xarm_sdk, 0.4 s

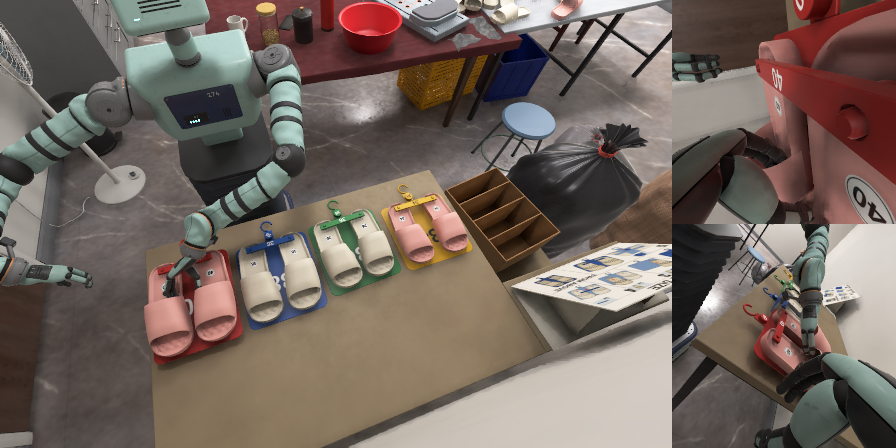R 467 -434 926, 1 1 -100, 25 97 2, 40, tips 12 13 104, 17 66 105, 3 66 106. L 569 -181 872, 80 1 -60, -1 100 0, 42, tips 13 -14 104, 18 -68 105, 4 -70 105. Base. Camera 945 118 1715, -48 16 -86, 32 95 0
right.set_servo_cartesian([466.6, -433.8, 926.2, 179.0, 0.6, 165.8])
right.set_gripper_position(420)
right.move_thumb(12.1, 13.4, 104.3)
right.move_index(17.4, 65.6, 105.1)
right.move_middle(3.1, 66.1, 105.5)
left.set_servo_cartesian([569.3, -181.1, 871.8, 179.9, 53.2, -179.2])
left.set_gripper_position(443)
left.move_thumb(13.3, -14.3, 104.3)
left.move_index(18.5, -67.6, 105.4)
left.move_middle(3.9, -70.3, 105.1)
base.move(0.0, 0.0, 0.0)

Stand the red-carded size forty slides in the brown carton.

right.set_servo_cartesian([466.4, -433.8, 926.3, 179.0, 0.6, 165.8])
right.set_gripper_position(418)
right.move_thumb(12.2, 13.5, 104.4)
right.move_index(18.1, 65.4, 105.3)
left.set_servo_cartesian([569.5, -169.0, 912.4, 183.5, 53.1, -173.6])
left.set_gripper_position(289)
left.move_thumb(16.8, -54.5, 87.8)
left.move_index(17.3, -38.5, 96.5)
left.move_middle(3.4, -53.9, 101.2)
base.move(0.0, -0.2, 0.0)
